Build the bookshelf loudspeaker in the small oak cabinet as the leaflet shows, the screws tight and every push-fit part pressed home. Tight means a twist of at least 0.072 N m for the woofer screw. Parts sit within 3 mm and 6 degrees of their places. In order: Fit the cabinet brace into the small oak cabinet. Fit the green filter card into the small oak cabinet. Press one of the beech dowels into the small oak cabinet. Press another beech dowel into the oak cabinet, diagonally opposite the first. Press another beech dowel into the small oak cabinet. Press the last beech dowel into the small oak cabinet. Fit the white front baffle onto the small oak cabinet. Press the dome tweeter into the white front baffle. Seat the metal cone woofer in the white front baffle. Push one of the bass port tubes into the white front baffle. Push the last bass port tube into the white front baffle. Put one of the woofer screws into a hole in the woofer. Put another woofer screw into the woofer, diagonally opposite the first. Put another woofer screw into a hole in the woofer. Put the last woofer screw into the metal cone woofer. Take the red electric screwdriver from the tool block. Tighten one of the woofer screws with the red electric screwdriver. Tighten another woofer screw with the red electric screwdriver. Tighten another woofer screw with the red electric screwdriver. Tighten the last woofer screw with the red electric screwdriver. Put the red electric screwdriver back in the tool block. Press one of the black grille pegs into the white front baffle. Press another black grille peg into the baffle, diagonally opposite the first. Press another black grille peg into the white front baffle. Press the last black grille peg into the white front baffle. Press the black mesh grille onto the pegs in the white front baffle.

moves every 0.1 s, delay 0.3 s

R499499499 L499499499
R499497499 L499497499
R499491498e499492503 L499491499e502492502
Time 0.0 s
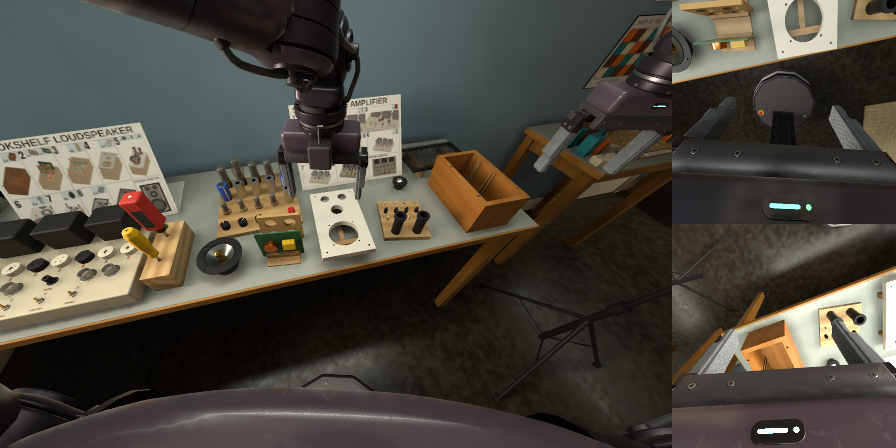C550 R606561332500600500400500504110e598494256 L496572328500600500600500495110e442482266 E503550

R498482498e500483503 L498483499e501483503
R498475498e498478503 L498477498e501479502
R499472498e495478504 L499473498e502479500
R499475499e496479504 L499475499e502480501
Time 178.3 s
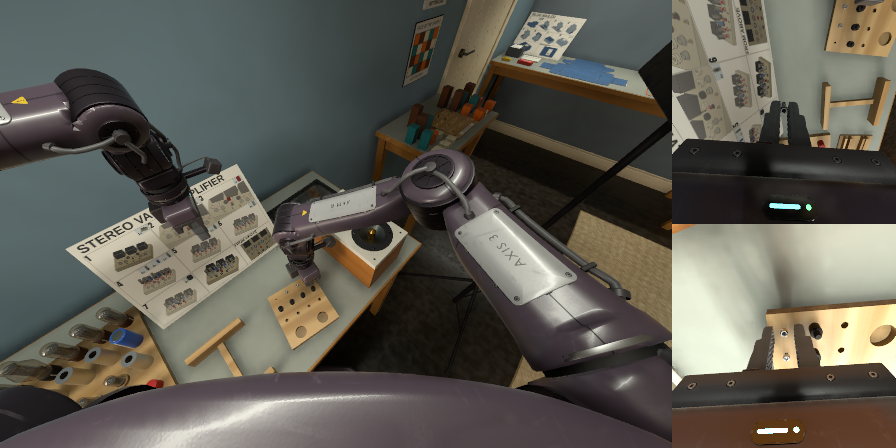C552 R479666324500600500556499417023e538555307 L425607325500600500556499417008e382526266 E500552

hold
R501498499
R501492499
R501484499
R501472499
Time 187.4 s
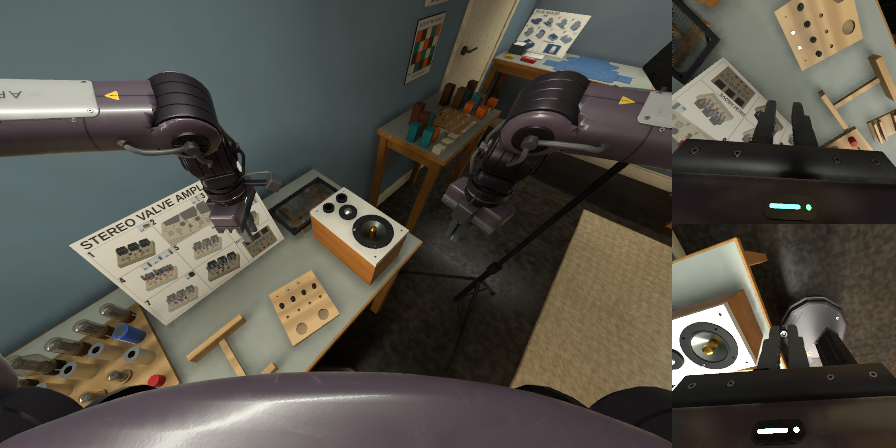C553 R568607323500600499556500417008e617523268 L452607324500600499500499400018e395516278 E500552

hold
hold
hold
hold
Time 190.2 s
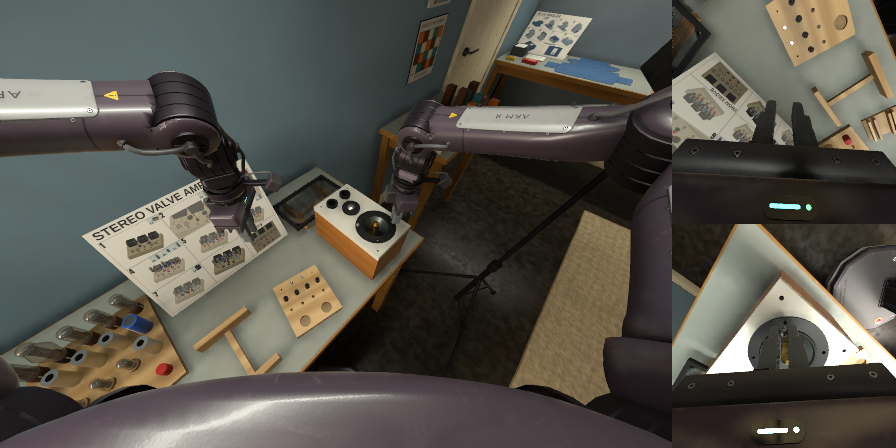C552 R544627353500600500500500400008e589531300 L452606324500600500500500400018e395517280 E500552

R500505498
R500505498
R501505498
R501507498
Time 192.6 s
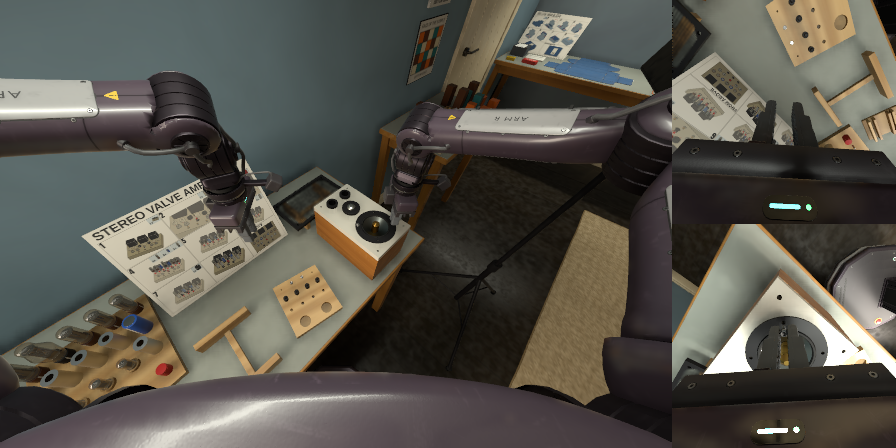C552 R543628352500600500500500400008e589532300 L452606324500600500500500400018e395517280 E500552

R501505498
R501505499
R501505499
R501507499
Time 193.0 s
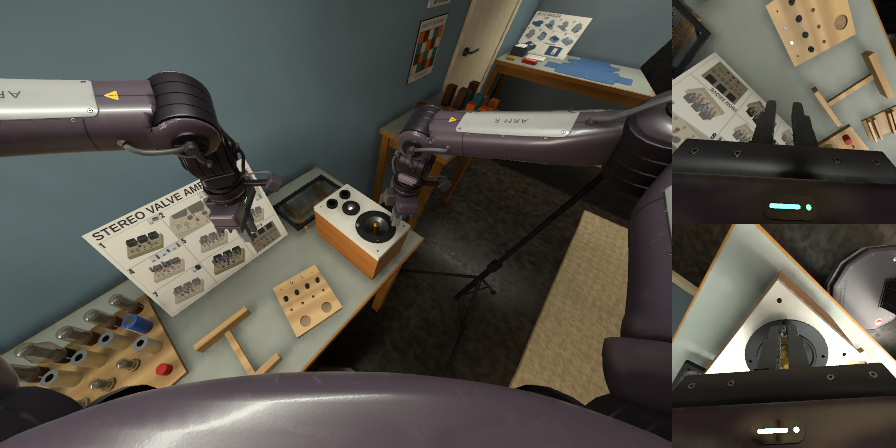C552 R544630352500600500500500400008e590532300 L452606324500600500500500400018e395517280 E500552

R501506499
hold
R500500498
hold
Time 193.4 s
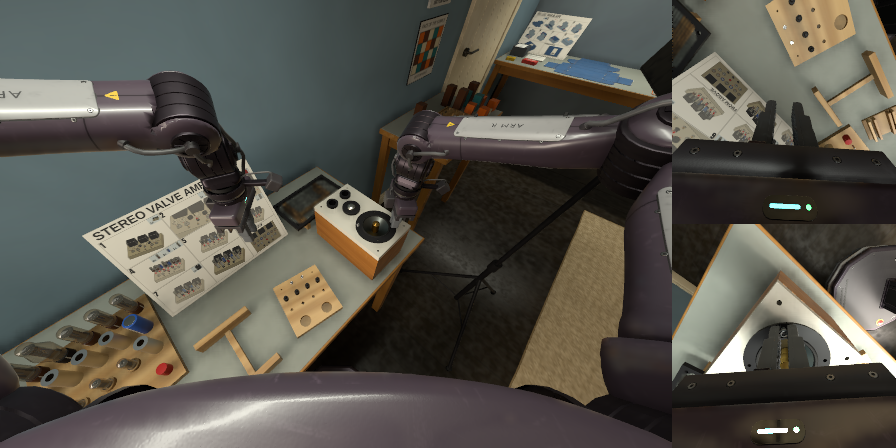C552 R544632352500600500500500400008e590534300 L452606324500600500500500400018e396517280 E500552

hold
R501500498499500500510
hold
hold
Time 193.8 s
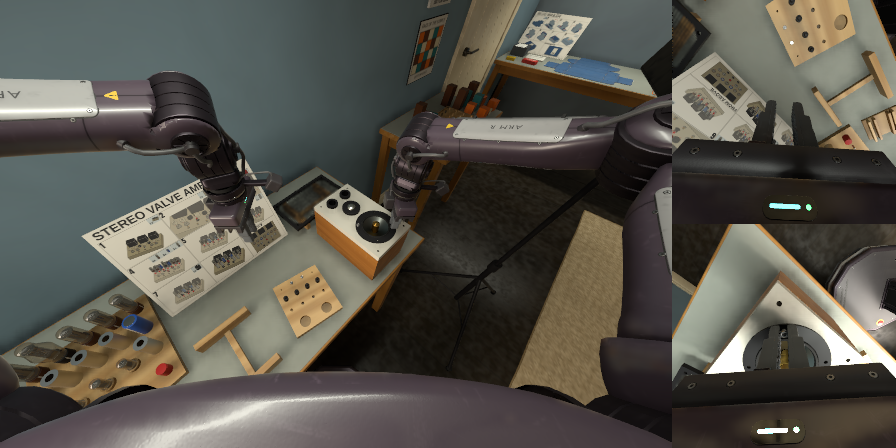C552 R544633352500600500500500400008e590534300 L452606324500600500500500400018e396517280 E500552

hold
hold
R500498499
R500497500 L501500499
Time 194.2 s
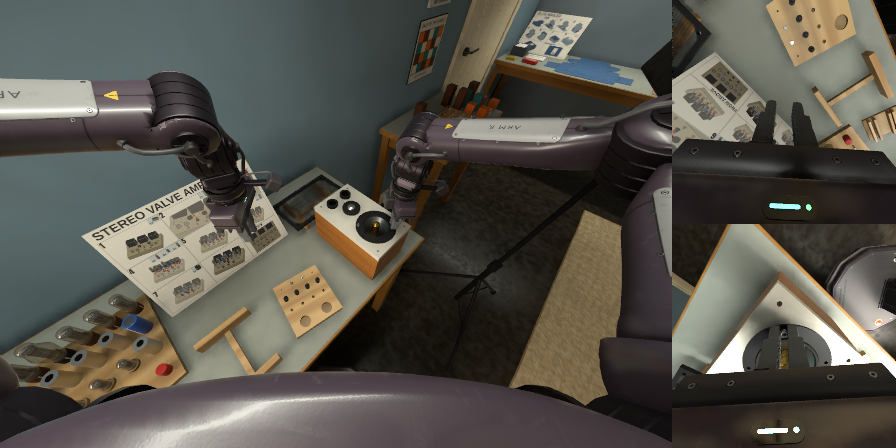C552 R544633352500600499500499400015e590534300 L452606324500600500500500400018e396517280 E500552

R500490500 L502506499500497500500
R500481497 L505514498500494500500
R502471489 L509525496500490500500
R505465479e513481487 L512533495500487500500
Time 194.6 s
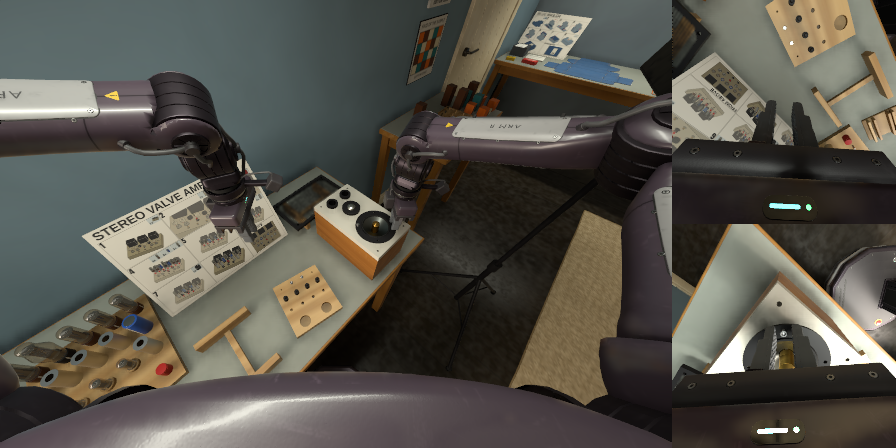C552 R544632352500600499500499400018e589534300 L452607324500600500501500400018e396517280 E500552

R508466468e520481481 L514538495501485500500
R510471458e525483476 L515540495501484500503
R511475456e522480474 L516541495500484500500
R510477459e518480474 L515542495500483500500
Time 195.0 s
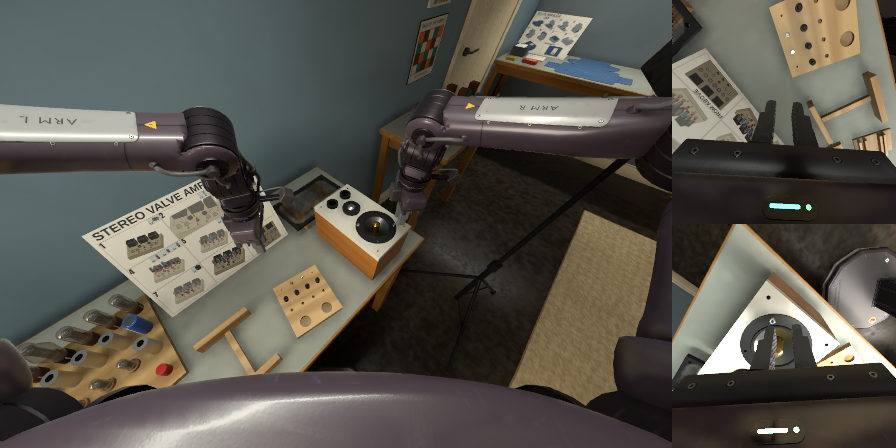C552 R545619346500600500500500400018e594528296 L456619323500600499517499401018e398521285 E500552

R507482469e513488481 L514543496501484500500
R504489479e508495489 L512542496501485500500
R502495489 L509540497500489499500
L506538498500493499500e507533509
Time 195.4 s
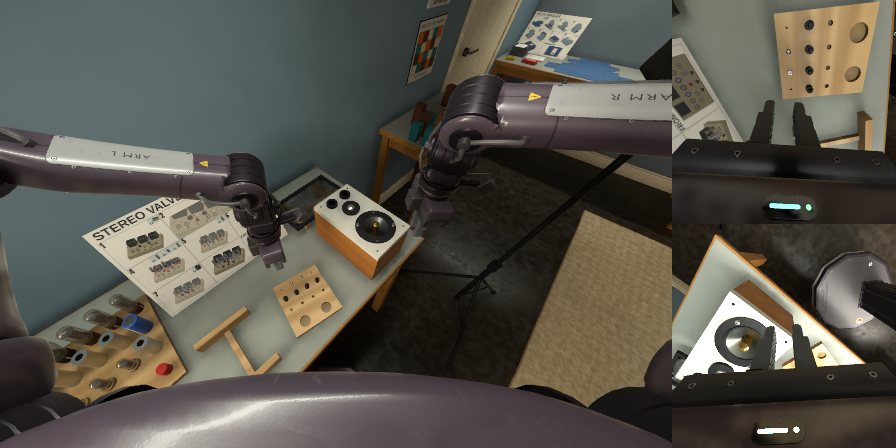C552 R550608328500600500500500400018e605519283 L463641322499600500544500410021e405533297 E500552

R499499499 L503529499e503528505
L500518499501499500500
L499508499
hold
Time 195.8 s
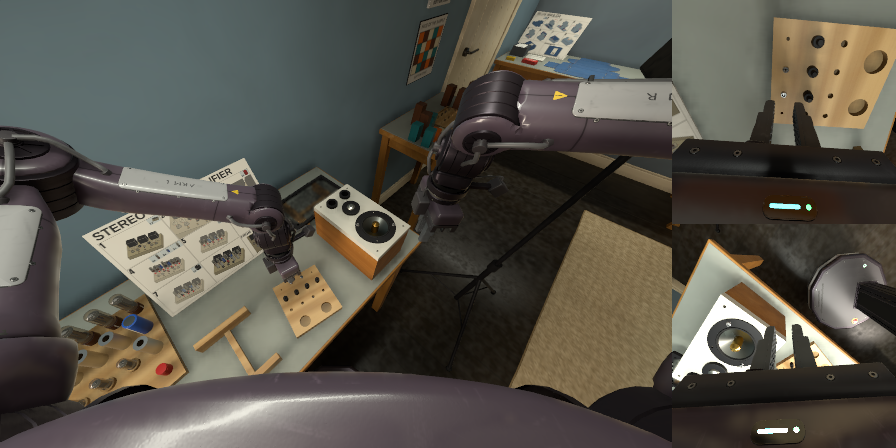C552 R550606325500600499500499400018e607518280 L466656321500600499554499416021e408543300 E500552

hold
hold
hold
hold
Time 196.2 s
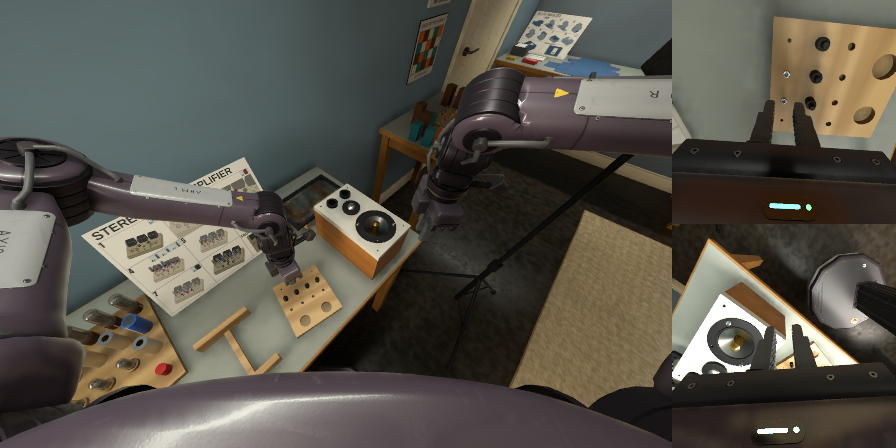C552 R550606325500600499500499400018e607518281 L467659321500600500555500416021e409547301 E500552

L499507498
L499515498
L499516499
L500513500
L500507498e500509500
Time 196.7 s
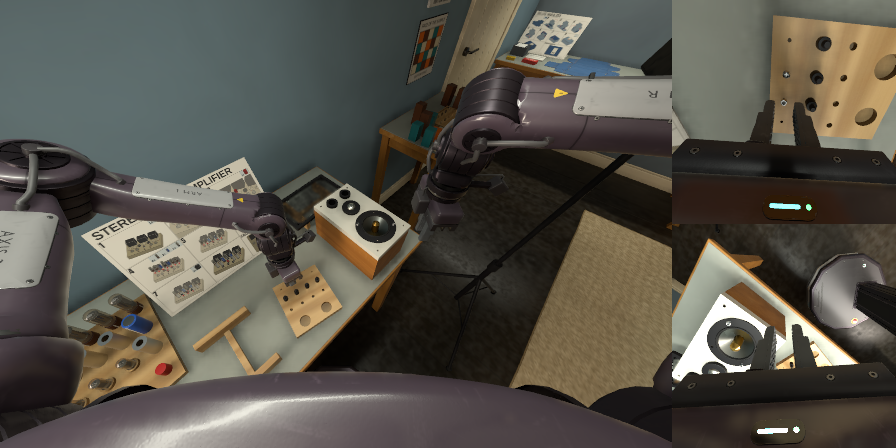C552 R550606325500600499500499400018e607518281 L466661321500600500555500416021e409547301 E500552

hold
hold
L500499500500500500479
L500500500
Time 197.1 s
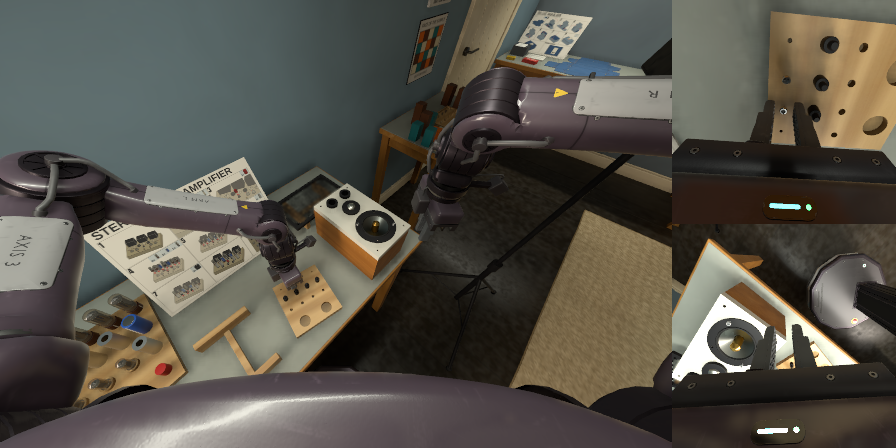C552 R550606325500600499500499400018e607518280 L466665320500600500555500416021e410552301 E500552

hold
hold
hold
hold
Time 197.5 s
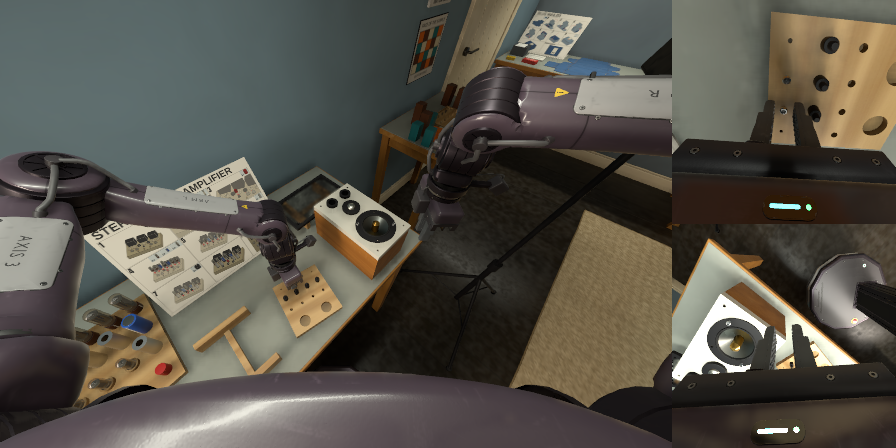C552 R550606325500600499500499400018e607518280 L466665321500600500555500416013e410552301 E500552

R498500498 L499498499
R492502498501499500500 L499492499
R483505499501496500500 L500484499
R471510499500494500500 L500473499
R461513499500492500500e470498526 L499463499
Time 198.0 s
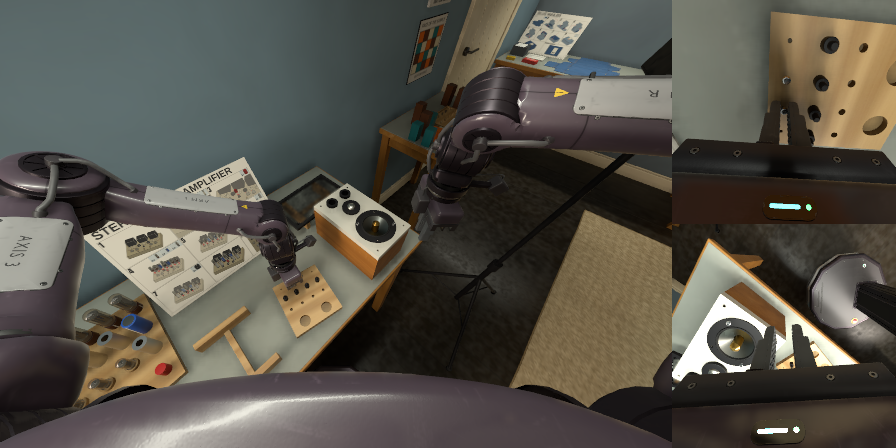C552 R550606325500600499500499400018e607518281 L466665321500600500555500416008e410552301 E500552

R455515499500490500500e464499528 L499455499
R453516499500490500500e461502527 L498452499
R453517499500490500500 L492452499
R453516499501490500503 L485453500
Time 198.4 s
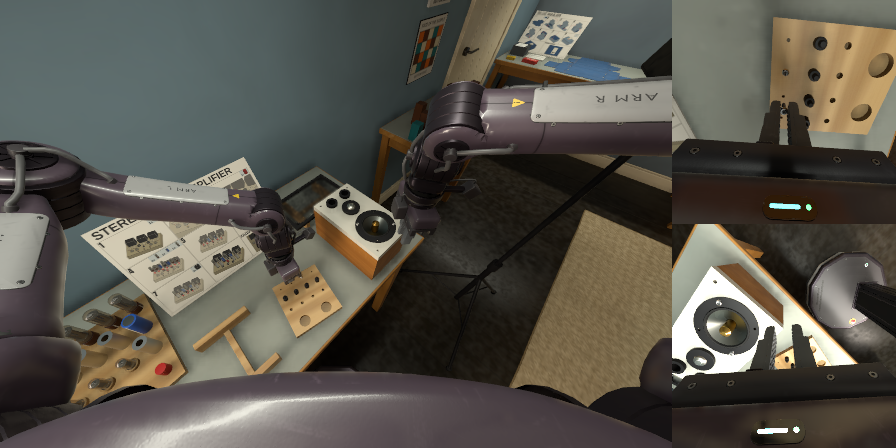C552 R536612325500600500511500401018e594518291 L466652321500600500555500416008e406543299 E500552

R452516498501490501500 L474459501
R453516499500490501500 L464466502e474486474
R453516499500490500500 L459471503e476483471
R453516499501490500500 L458473504e479483471
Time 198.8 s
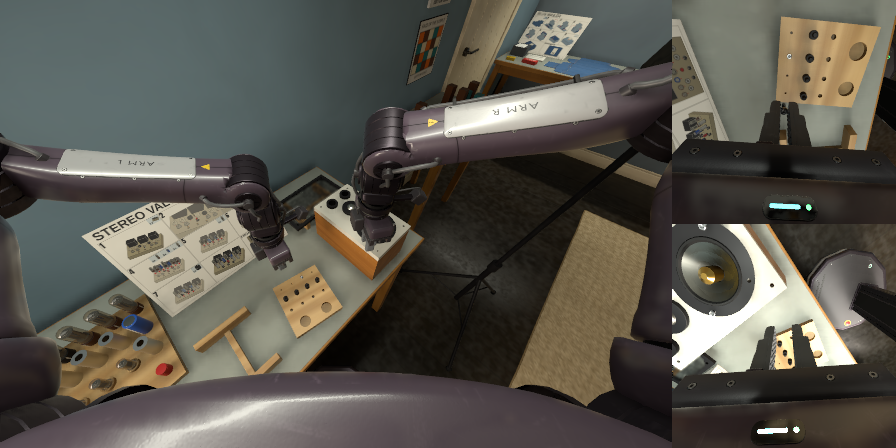C552 R515619325501600500526500404018e576521301 L461632321500600500555500416008e398534291 E500552

R454517499501489501500 L458474504e481489472
R456518499500490501500 L458474503e481496473
R460522499500491500500 L461475503e486494476
R466528499501492500500 L464477503e491491480
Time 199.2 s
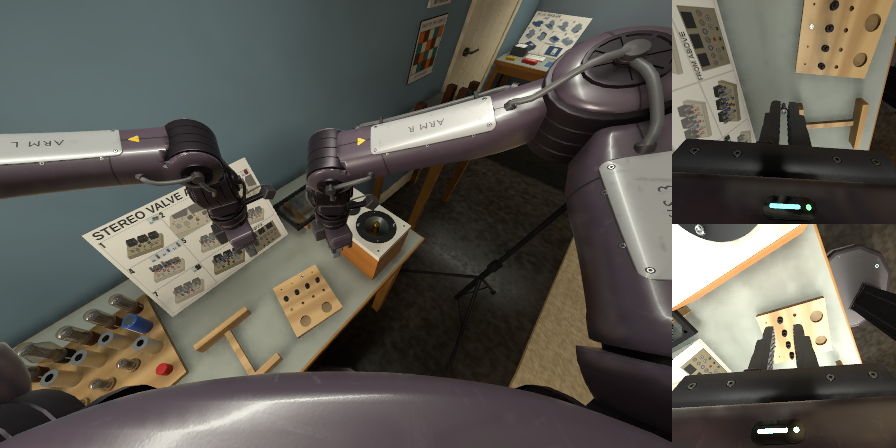C552 R497626325501600500539499408021e561525305 L446620323500600500555500416008e390529280 E500552

R476534499501494501500 L473482502e495493486
R486539500500497501500 L483488500
R494540500500499501500e485534501 L494494500
R499538499e495537503
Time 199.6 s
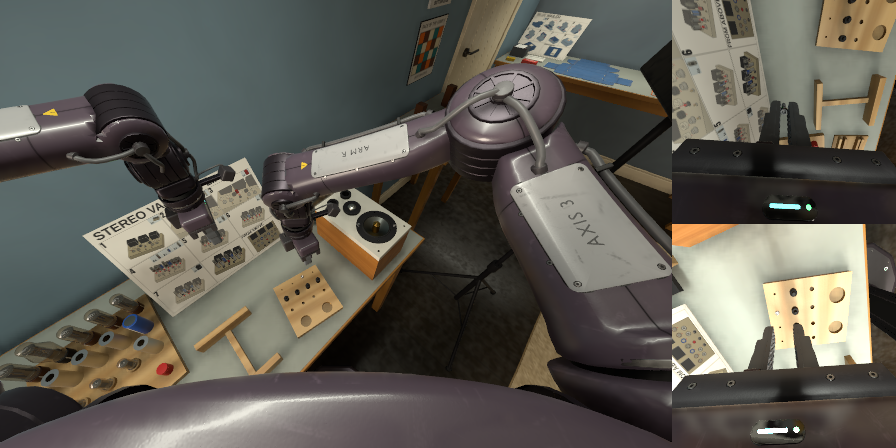C552 R478638325501600500553499415021e540535306 L427609325501600500555500416008e383526267 E500552

R502529499e499533503
R502519499501500500500 L501499499
R501509499
hold
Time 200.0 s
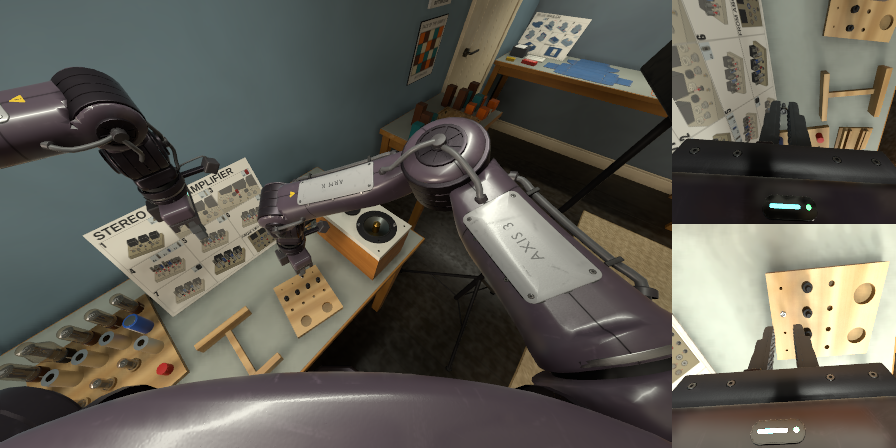C552 R474654326500600499555499416021e536546306 L424607325500600500555500416008e382525266 E500552

R501499499
R502499499
hold
hold
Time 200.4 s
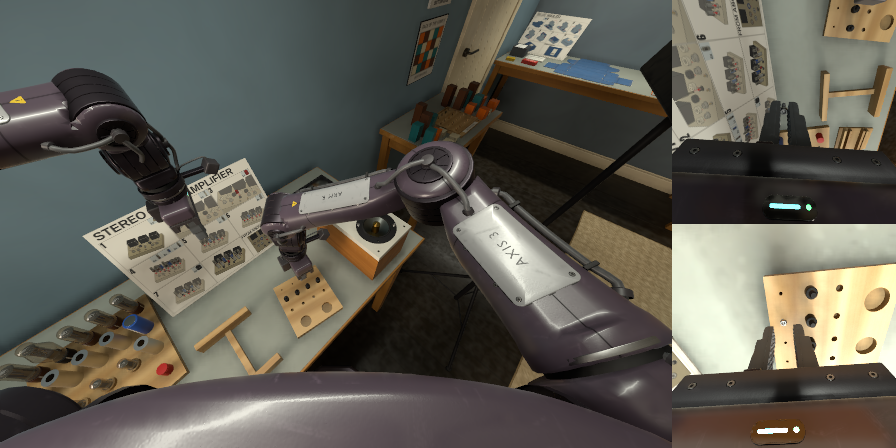C552 R474659326500600500555500416021e536552306 L423607325500600500555500416008e382526266 E500552

R502499499 L502499499
R502499499 L503499499
hold
R502499499
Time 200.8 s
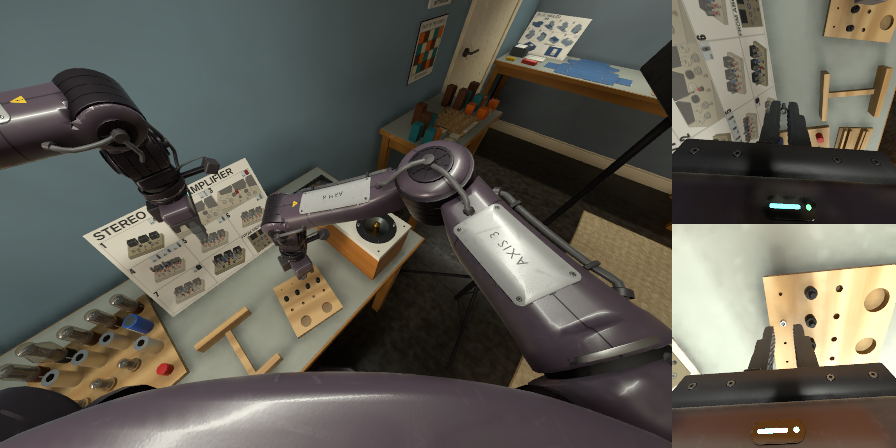C552 R474659326500600500555500416021e536552306 L423607325500600500555500416008e382526266 E500552

hold
hold
R501507500
R501514500
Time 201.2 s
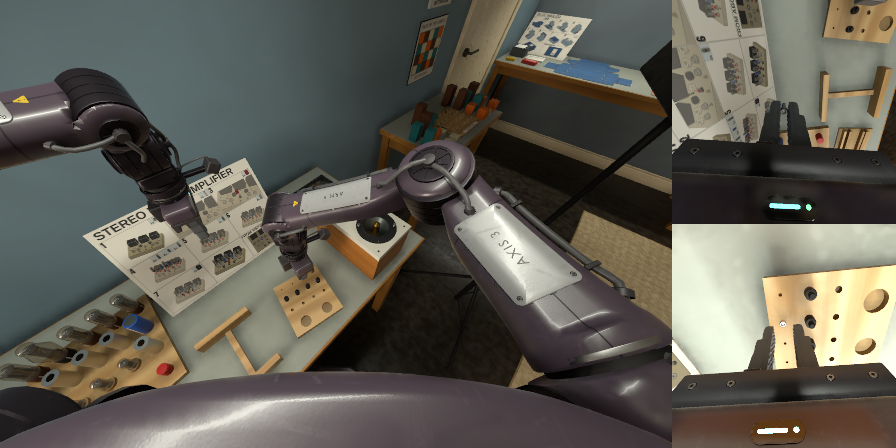C552 R475659326500600500555500416021e536552307 L424607325500600500555500416008e382525266 E500552

R501515499
R500513499
R501507499e498512499
Re502507499
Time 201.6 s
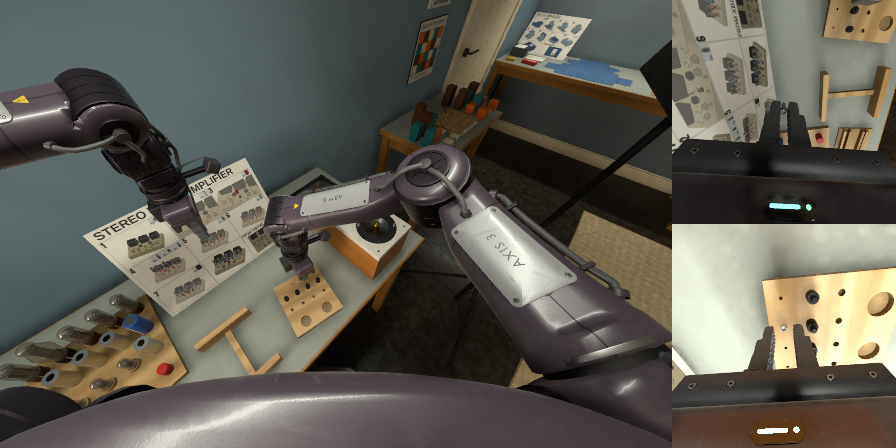C552 R475663326501600500555500416021e535555306 L424607325500600500555500416008e382525266 E500552

hold
R501499498500500501479
hold
R500500499500500500500
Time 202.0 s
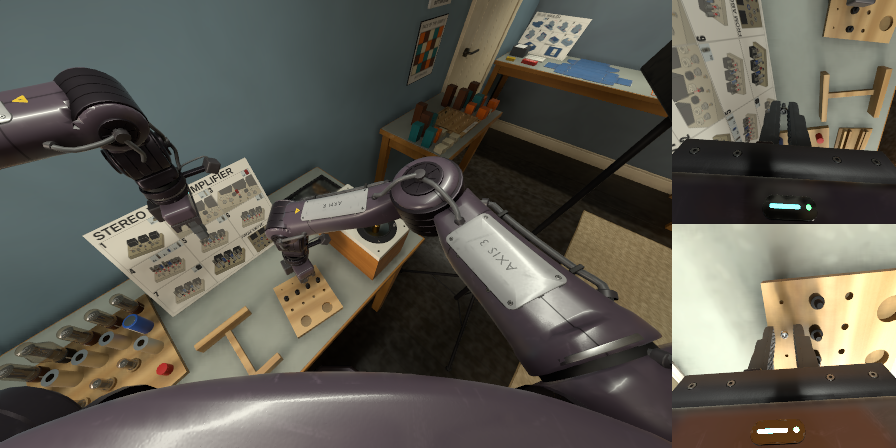C552 R475666326500600500555500416021e535558306 L424607325500600500555500416008e382525266 E500552

hold
R501499499
hold
R501498499
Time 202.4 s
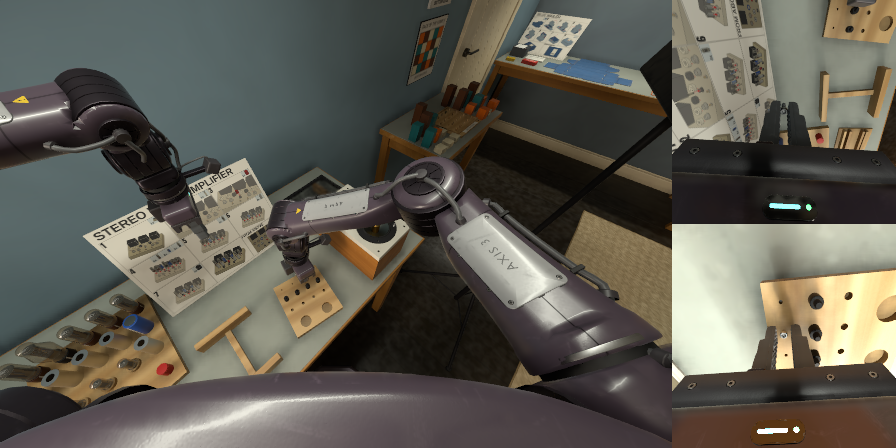C552 R475666326500600500555500416009e535558306 L424607325500600500555500416008e382525266 E500552

R501492499
R502483499
R502471499
R501460499
R501452498e506471501
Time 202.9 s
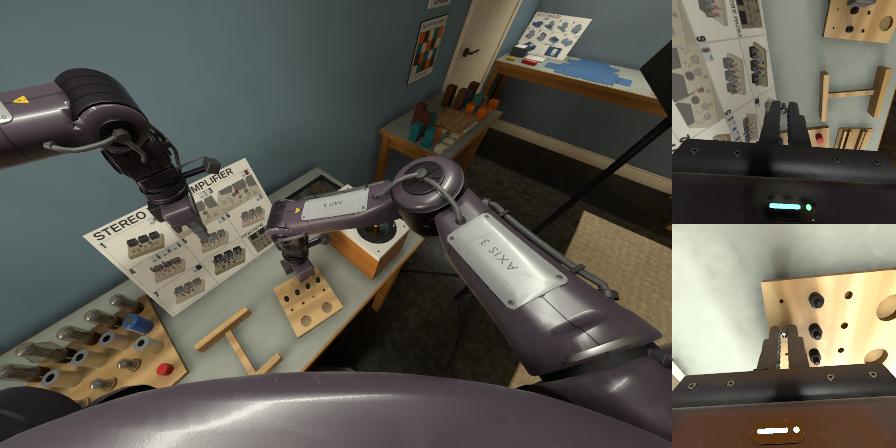C552 R475665326500600500555500416008e536557306 L424607325500600500555500416008e382525266 E500552

R502449499e507469500
R504448499e509470499
R508449499e511471498 L503499499
R520455499e519468497 L511501500500501500500
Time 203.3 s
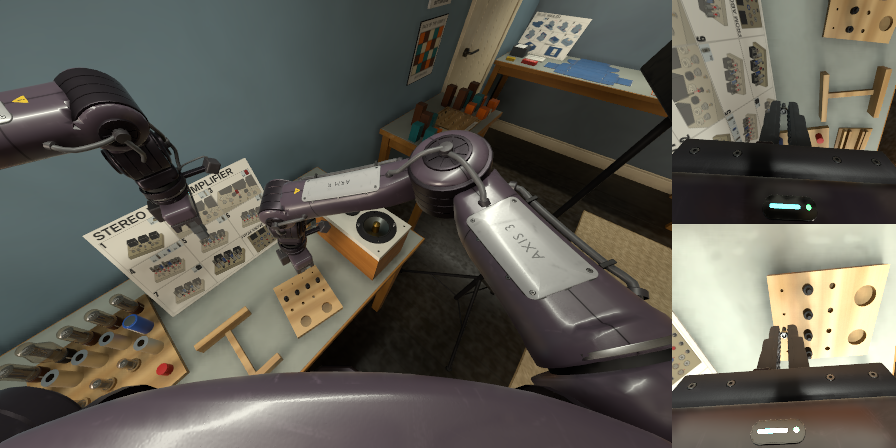C552 R475648326500600500555500416008e540547307 L424607325500600500555500416008e382525266 E500552

R534463499e529467496 L521501501500503500500
R545475499e539476496 L535503503500506500500
R551485499 L547505505500507500500
R553490499 L552505506501508500500
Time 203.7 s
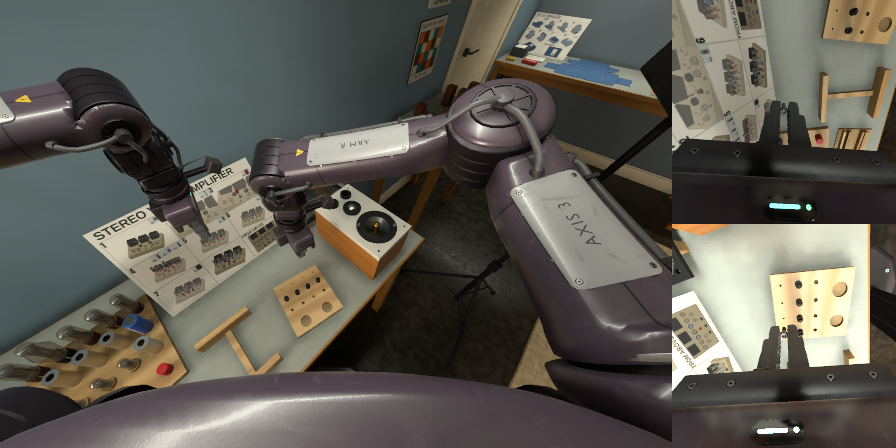C552 R479627326500600500555500416008e547533307 L426607326500600500554500416008e383525268 E500552

R553491499 L553505506501508499500
R552492498 L553506505500508499500e535493532
R552491498 L553506505500508500500e540494532
R552491498 L553505505500508500500e542497529
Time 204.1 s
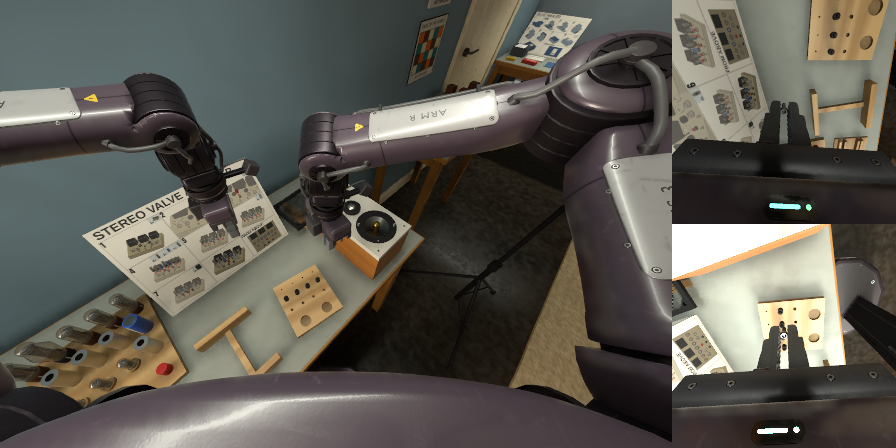C552 R499619326499600500555500416008e567525304 L444609328499600500545500411008e392521279 E500552

R553492498 L554506505500508499500e542500526
R552492499 L554506506501508499500
R552492499e535498475 L553505506501508500500
R552491498e532497473 L552506506500508500500
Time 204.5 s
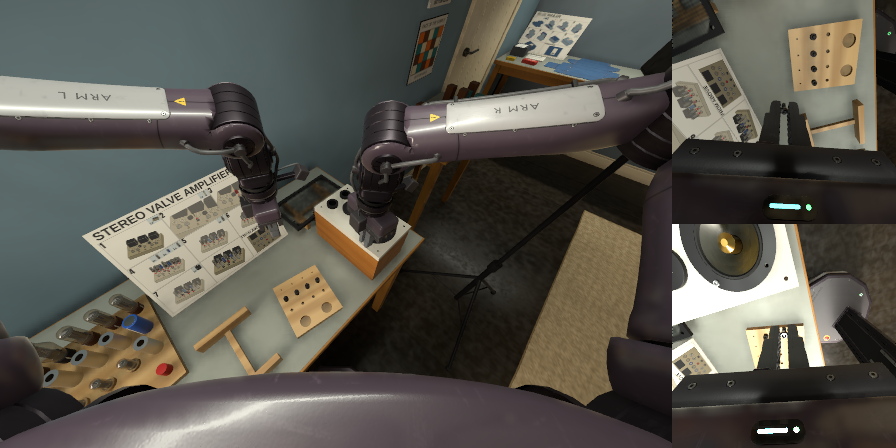C552 R522615326500600500555500416008e587522297 L467612331500600499534500406008e408519292 E500552

R551491498e527493471 L552506506500508499500
R551491499e524495471 L552506506501508499500
R550491499e524502472 L552506505501509500500
R548491499 L552505506501509500500
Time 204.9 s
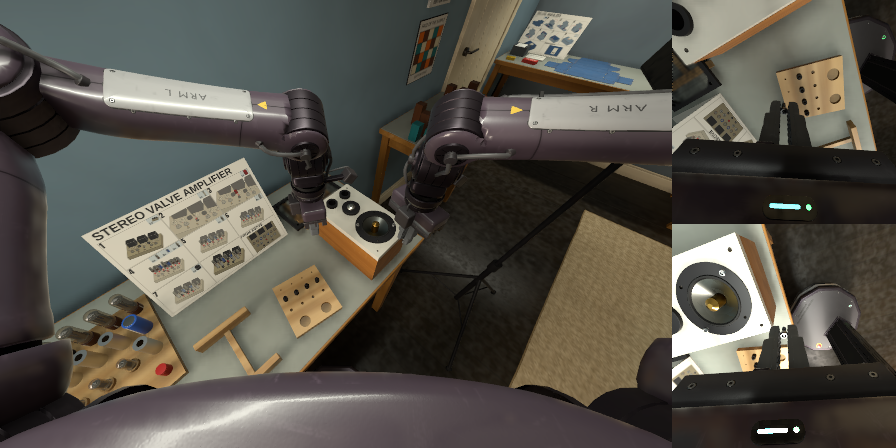C552 R545612326499600500555500416008e604522285 L490615334500600499522499402008e428520301 E500552

R545492499 L551507506500508499500
R534494499 L546511505500507499500
R520496499 L538516504501506500500
R508497499 L522519502501504500500
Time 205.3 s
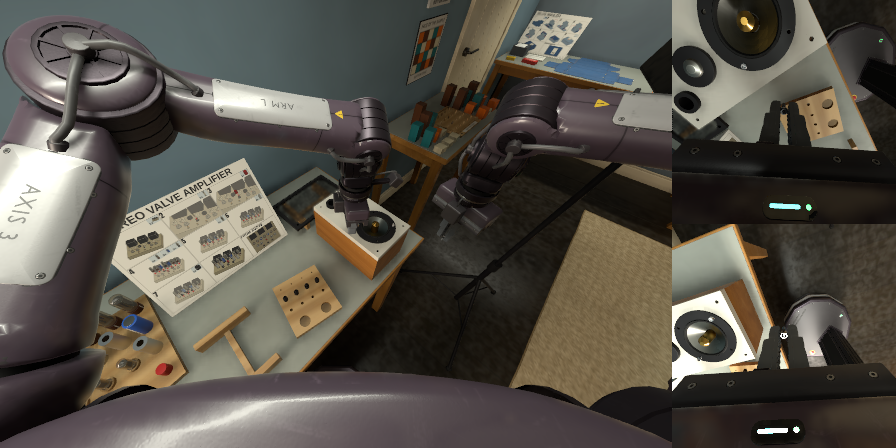C552 R567608326499600500555500416008e615522272 L513618337499600500509500400008e450523304 E500552

R501498499 L506518500
L498510500
L498502499
hold
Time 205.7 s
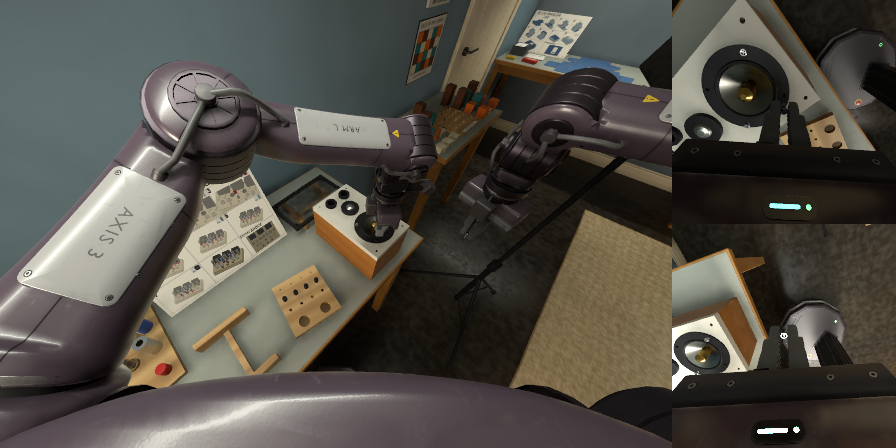C552 R577607326499600500555500416008e618525266 L530625339499600500500500400008e468531303 E500552

hold
hold
hold
R497499499 L497500499
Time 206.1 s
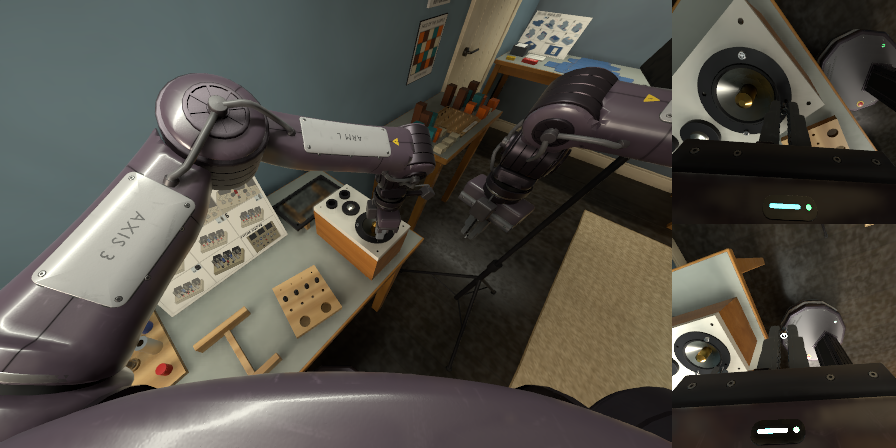C552 R578607326500600500555500416008e619525266 L531627339500600500500500400008e469532303 E500552

R496499498 L495500499
R496499498
L498499498
hold
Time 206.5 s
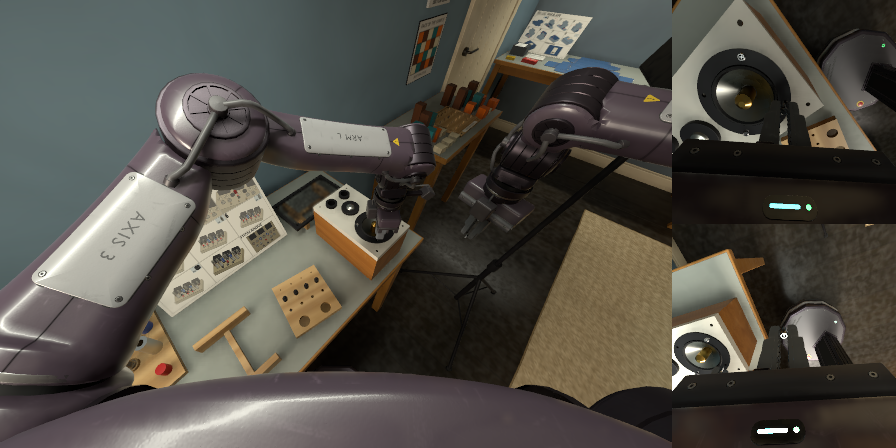C552 R578607326500600500555500416008e619525266 L530628339500600500500500400008e469532303 E500552

hold
hold
L499501498
L499503497
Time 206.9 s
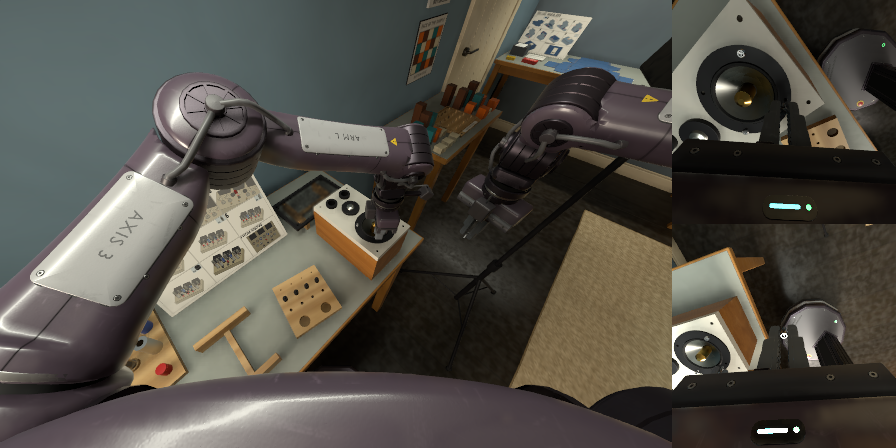C552 R577607325500600500555500416008e619524266 L530628339500600500500500400008e468532303 E500552

L499505497
L499505498
L499505499
L499504499
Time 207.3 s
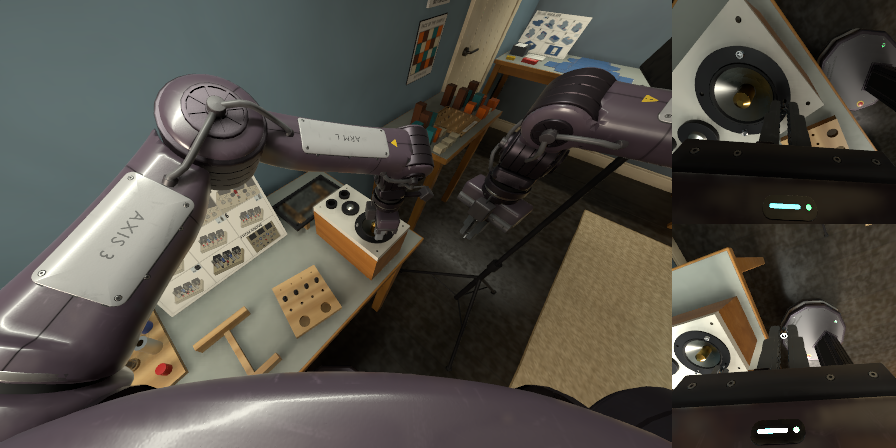C552 R577607325500600500555500416008e619524266 L530628339500600500500500400008e468533303 E500552

L499504498e503502499
L499504498e503502499
L499504499e504503499
L498504499
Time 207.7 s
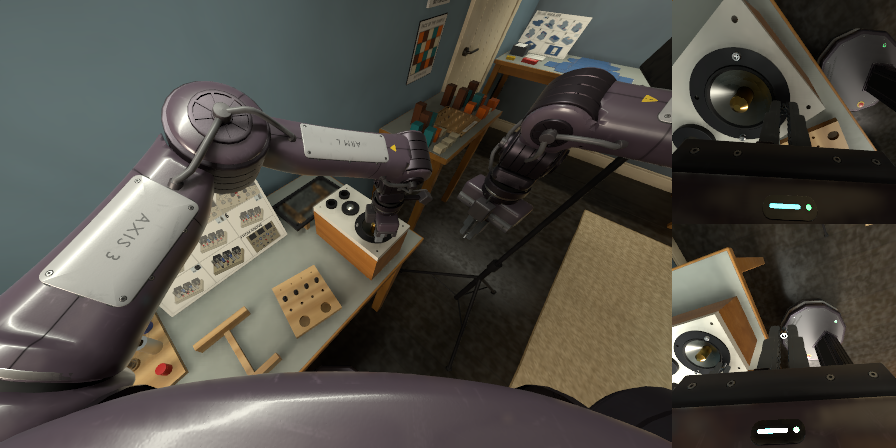C552 R577607325500600500555500416008e619525266 L530631339500600500500500400008e469534303 E500552

L498503499
L499501499500500499500
R499499499
hold
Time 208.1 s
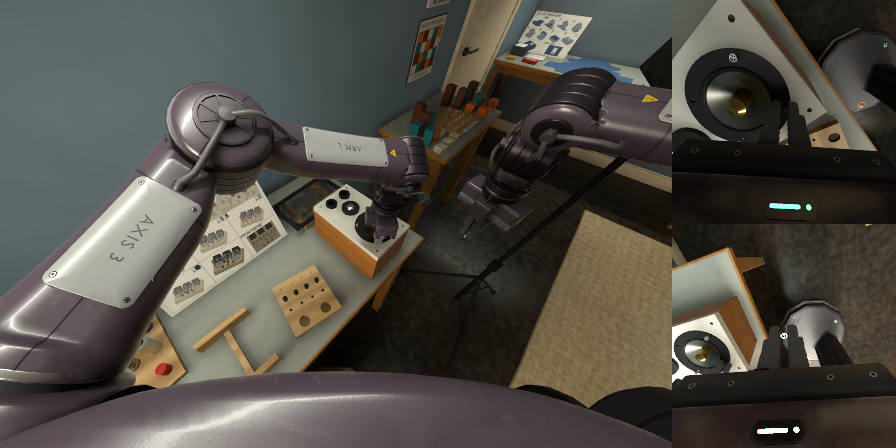C552 R577607325500600500555500416008e619524266 L530633339499600500500500400008e469535303 E500552

L499500499500500500510
hold
hold
hold
hold
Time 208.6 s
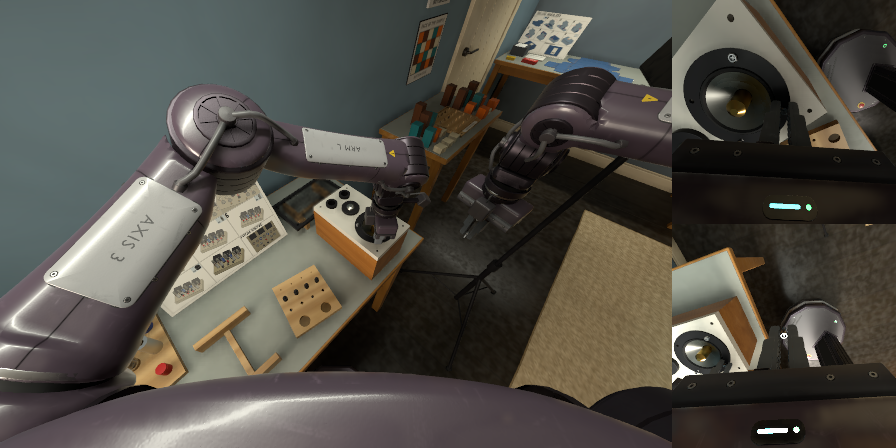C552 R577607326500600500555500416008e619524267 L530633339500600500500500400008e469535304 E500552

hold
L499498498
L498490498
L497482498
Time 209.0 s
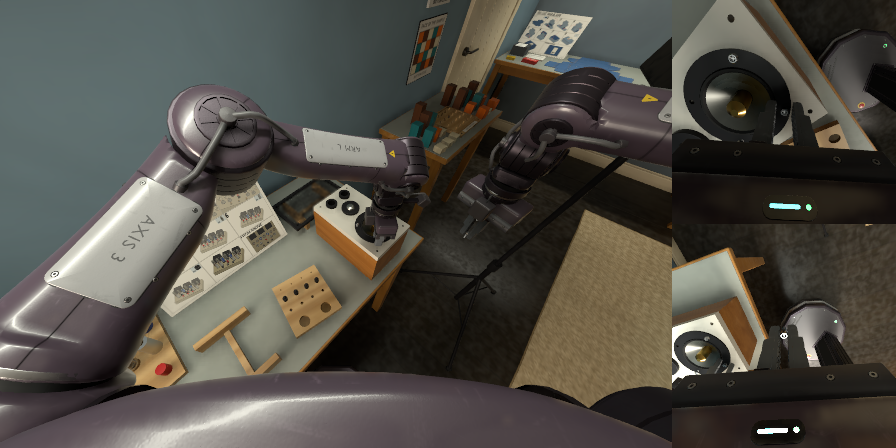C552 R577607326500600500555500416008e619524266 L530633339500600500500500400018e469535303 E500552

L490474497
R498499499 L481471496
R492501504500502500500 L466477494
R485503510500504500500 L455486491
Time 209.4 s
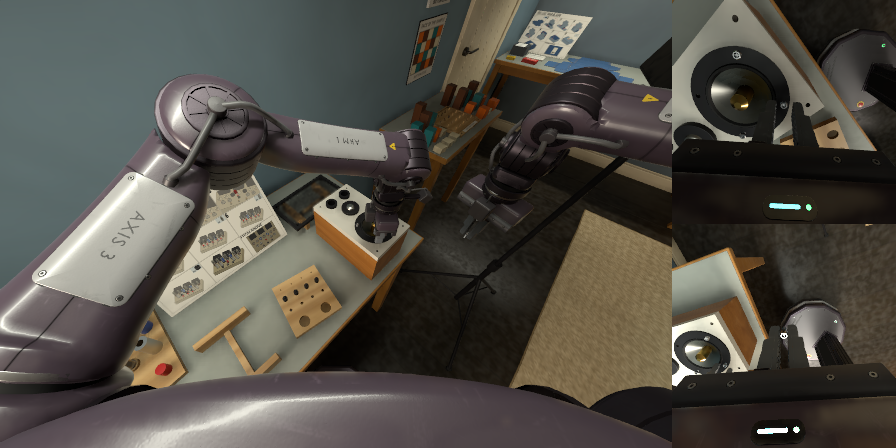C552 R577607325500600500555500416008e619524266 L529628339500600500500500400018e468533303 E500552

R477505517500508499500 L451490491e455485500
R470507524500510500500 L450490491
R466509527501511500500e470494534 L451490491
R464509528501512500500 L452490491
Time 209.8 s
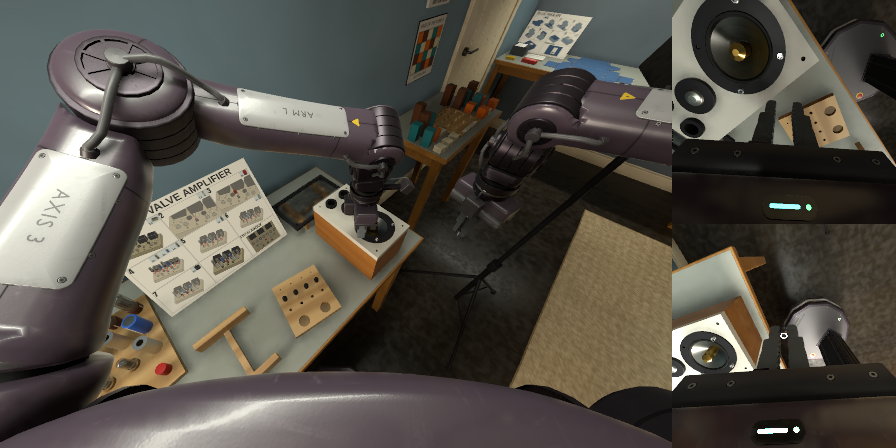C552 R573608329500600500551500414008e617524270 L514620336500600500500500400018e452525305 E500552

R464509529501513500500 L452489490
R463509529501513500500 L452489490
R463509529501513500500 L452490490e461492483
R463509529500512500500 L452490490e462493480
